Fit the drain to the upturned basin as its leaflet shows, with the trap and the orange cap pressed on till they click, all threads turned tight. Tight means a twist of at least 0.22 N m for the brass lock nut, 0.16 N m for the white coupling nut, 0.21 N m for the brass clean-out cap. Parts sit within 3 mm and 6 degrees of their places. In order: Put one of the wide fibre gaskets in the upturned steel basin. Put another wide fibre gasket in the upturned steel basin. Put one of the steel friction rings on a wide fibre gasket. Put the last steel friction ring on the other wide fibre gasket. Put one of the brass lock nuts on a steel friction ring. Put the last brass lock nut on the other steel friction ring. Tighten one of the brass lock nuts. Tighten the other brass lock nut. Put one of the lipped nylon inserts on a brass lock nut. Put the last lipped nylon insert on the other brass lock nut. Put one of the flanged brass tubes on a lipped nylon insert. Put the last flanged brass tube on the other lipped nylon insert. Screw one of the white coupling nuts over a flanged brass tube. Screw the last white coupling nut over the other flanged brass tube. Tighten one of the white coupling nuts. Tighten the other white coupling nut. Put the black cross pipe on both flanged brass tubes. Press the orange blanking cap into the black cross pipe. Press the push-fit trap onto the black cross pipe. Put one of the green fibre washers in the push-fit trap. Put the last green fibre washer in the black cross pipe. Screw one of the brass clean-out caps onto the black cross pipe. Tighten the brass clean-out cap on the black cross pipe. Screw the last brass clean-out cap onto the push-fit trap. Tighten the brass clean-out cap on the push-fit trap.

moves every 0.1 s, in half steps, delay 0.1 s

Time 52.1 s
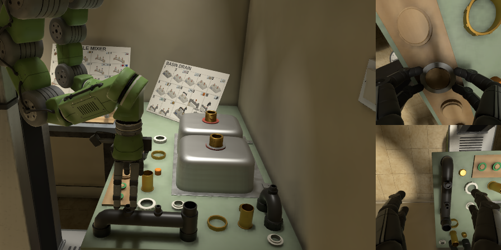C522 R471611425500600500497500600126t518426647i518574647m482574647r482426647e407574461 L452652528500600500593500463054t518535635i518464635m482464635r482535635e388581571

Lt500492498i500514497r500488497
Lt500498500i500506500m500506500r500496500
Lt500497499i500507499m500506499r500494499
Lt500496499i500508498m500507498r500493498
Lt500495498i500510497m500509497r500492497
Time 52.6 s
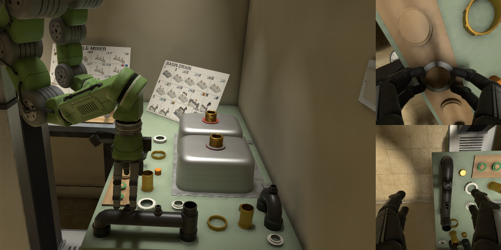C522 R471611425500600500497500600126t518426647i518574647m482574647r482426647e407574461 L452651528500600500593500463049t519532634i518467634m482468634r482532634e388581571

Lt500494497i500511496m500510496r500490496
L499498502
L501486502t500493497i500512496m500511496r500489496
L512466508
L524450516
L548438529
L569432542
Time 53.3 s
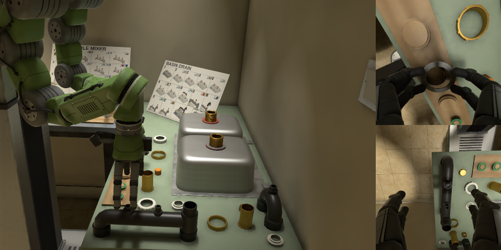C522 R471611425500600500497500600126t518426647i518574647m482574647r482426647e407574461 L455645530500600499593500463049t519532634i518467634m482468634r482532634e388580569

L583430550502502501500
L590432554
L595436558
L595440558
L597444559501502498500
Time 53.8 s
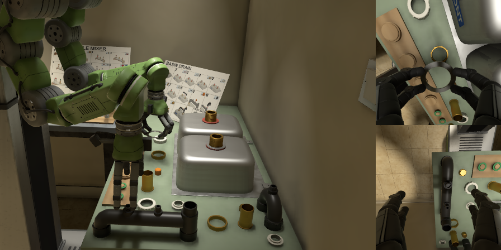C522 R471611425500600500497500600126t518426647i518574647m482574647r482426647e407574461 L477627543500600499593500462049t519532633i518467634m482468634r482532634e403579558

L598448561
L598454561502502499500
L598458561
L600464562
L600470564501502498500
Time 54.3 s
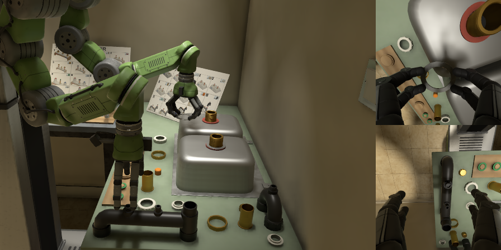C522 R471611425500600500497500600126t518426647i518574647m482574647r482426647e407574461 L505614559500600500592500461049t519532633i518467634m482468634r482532634e431572558

L595482560
L585492551
L557504534
L530512518
L510510507
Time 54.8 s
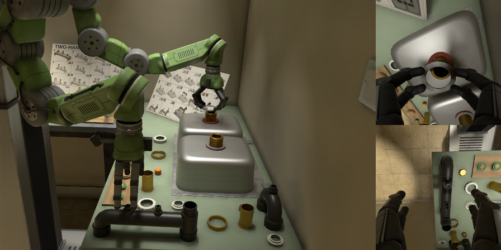C522 R471611426500600500497500600126t518426647i518574647m482574647r482426647e407574461 L529610574499600499592500460049t519532633i518467634m482468634r482532634e454564564

hold
hold
hold
hold
hold
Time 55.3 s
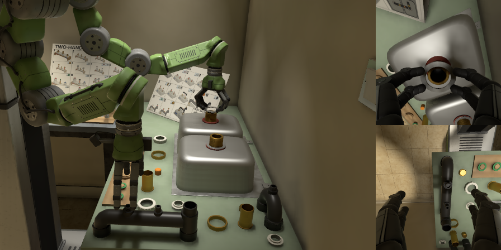C522 R471611425500600500497500600126t518426647i518574647m482574647r482426647e407574461 L530612575500600500592500460049t519532633i518467634m482468634r482532634e455564564

L497504497
L497510497
L497512497
L499512498
L498518499
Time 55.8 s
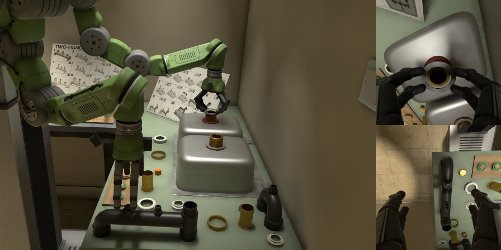C522 R471611425500600500497500600126t518426647i518574647m482574647r482426647e407574461 L530614574500600500592500460049t519532633i518467634m482468634r482532634e455565564

L499522502
L498528499
L498532499
L498526499
L498514501
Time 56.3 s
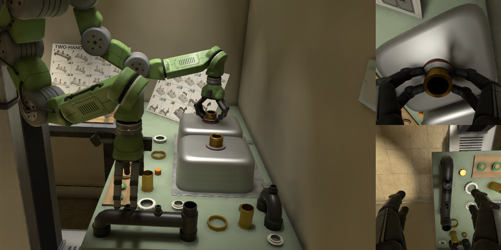C522 R471611426500600500497500600126t518426647i518574647m482574647r482426647e407574461 L530621574500600500592500460049t519532633i518467634m482468633r482532634e454567564

L498506499
hold
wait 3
L498496499t500494498i500511497m500510497r500491497
L498492499t500498503i500504502m500503502r500497502
L498488501t500504506i500496506m500495506r500505506
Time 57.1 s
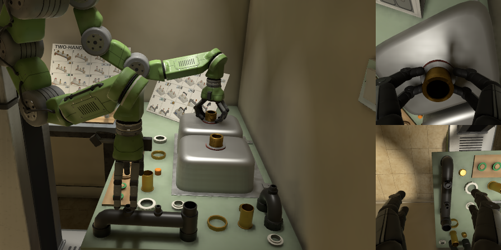C522 R471611426500600500497500600126t518426647i518574647m482574647r482426647e407574461 L530623574500600500592500460049t519532633i518467634m482468633r482532634e454568563

L498488499t500506506i500493507m500492507r500508507
L498494499t499506504i500491506m500490507r500509506
Li500495503m500495503r500505503
hold
Li500501500
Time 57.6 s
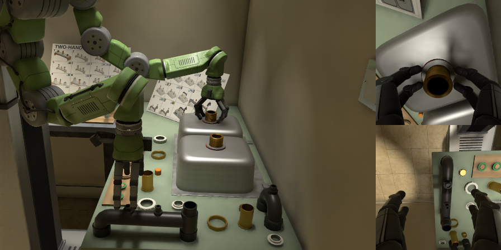C522 R471611425500600500497500600126t518426647i518574647m482574647r482426647e407574461 L530621574501600500592499460063t518538640i518459641m482459642r482540642e454567563

hold
Lt500501501
L496498499
hold
hold
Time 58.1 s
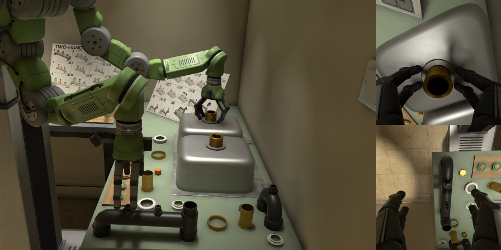C522 R471611425500600500497500600126t518426647i518574647m482574647r482426647e407574461 L530621574500600500592500460063t518539641i518460641m482459642r482541642e454567563

hold
L498482501
L498468501
L498462499
L498466499
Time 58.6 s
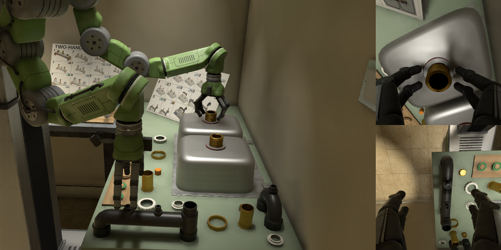C522 R471611426500600500497500600126t518426647i518574647m482574647r482426647e407574461 L530617574501600500592499460063t518540641i518460641m482459642r482541642e454566564

L498478499
hold
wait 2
Lt500501500
Lt500505502i500495502m500496502r500504502
Lt500516506i500484506m500485506r500515506
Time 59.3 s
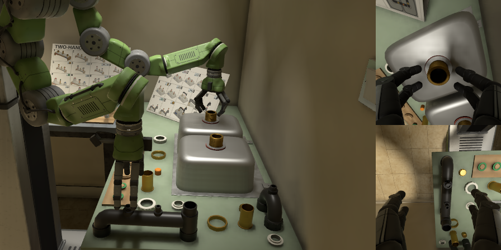C522 R471611426500600500497500600126t518426647i518574647m482574647r482426647e407574461 L530613574500600500592500460064t518540641i518460642m482459642r482541642e455565564

Lt500526506i500474506m500474506r500526506
Lt501527503i500473503m500473503r500528503
Li500481500m500481500
Lt500510499
hold
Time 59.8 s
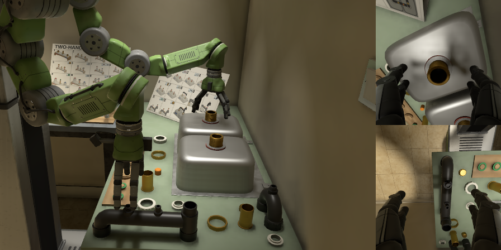C522 R471611426500600500497500600126t518426647i518574647m482574647r482426647e407574461 L530613574500600500592500460126t519572647i518428647m482428647r482573647e455565564

Lt500501500
L498498499500498500500t500494500i500503500m500502500r500498500
L498490499500486500500t500487500i500508500m500508500r500492500
L496482499500472500500i500511500m500511500r500489500
L487470494500456500500t500491499i500511499m500511499r500490499
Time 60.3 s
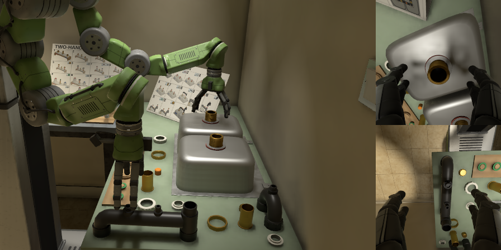C522 R471611426500600500497500600126t518426647i518574647m482574647r482426647e407574461 L530612574500600500594500467118t518565647i518432647m482431647r482568647e455565564

L474464488500444500500t500494499i500510499m500510499r500490499
L454470478500438500500t500495500i500511500m500511500r500490500
L437482468499438502500t500495500i500512500m500512500r500488500
Re501502498 L426496461499438502500t500495500i500512500m500512500r500488500e436510483
L420506459499438502500t500493500i500512500m500512500r500489500
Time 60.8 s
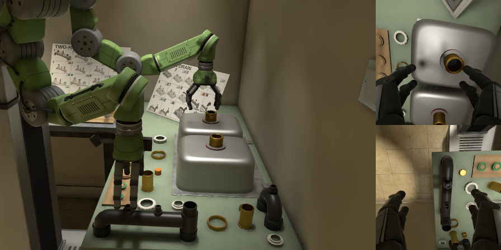C522 R471611426500600500497500600126t518426647i518574647m482574647r482426647e407574461 L519605568501600500598499521091t518556647i518449647m482449647r482552647e447566561

L417512456499438502500t500492500i500512500m500512500r500488500
L415518455499438502500t500492500i500505500m500505500r500490500
L417522458499438502500t500492500i500505500m500505500r500495500
L419526459499438502500t500491500i500503500m500503500r500497500
L422538460499438502500t500501500i500501500m500501500
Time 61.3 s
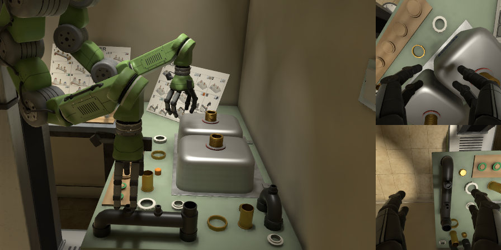C522 R471611425500600500497500600126t518426647i518574647m482574647r482426647e407574461 L497609557501600501569499572067t518544646i518461647m482460647r482539647e426573557

L428550463498438501500t500498500i500509499m500509499r500492499
L440564469498438501500t500498500i500501500m500501500r500499500
L453576475499438502500t500495500
L467582484499438502500t500499500i500498500m500498500r500502500
L478584489498438499500t500497500i500499500m500499500r500502500
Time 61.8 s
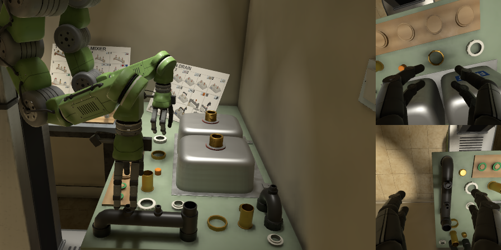C522 R471611425500600500497500600126t518426647i518574647m482574647r482426647e407574461 L481626549500600501518499598059t518539647i518464647m482464647r482536647e408584557

L487574494498436499500r500501500
L492560498498438499500i500499500
L496540501500448500500
L496524501500462500500
L498510499501480498500
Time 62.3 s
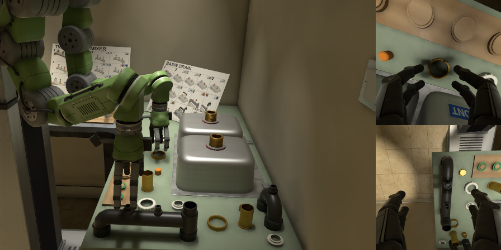C522 R471611425500600500497500600126t518426647i518574647m482574647r482426647e407574461 L478642548500600500465500594058t518537647i518463646m482464646r482537647e403586558

hold
hold
hold
hold
L499508502
L499520504
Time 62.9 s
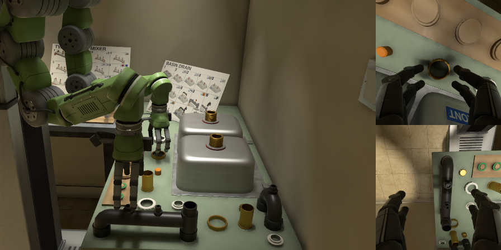C522 R471611425500600500497500600126t518426647i518574647m482574647r482426647e407574461 L478643547501600501460500592058t518537647i518463646m482464646r482537647e402586558

L499532502
L499538502t500497500i500503500m500503500r500497500
L498530501t500492500i500508500m500508500r500492500
L498520501t500488500i500512500m500512500r500488500
L498510499498500499500t500492500i500508500m500507500r500492500
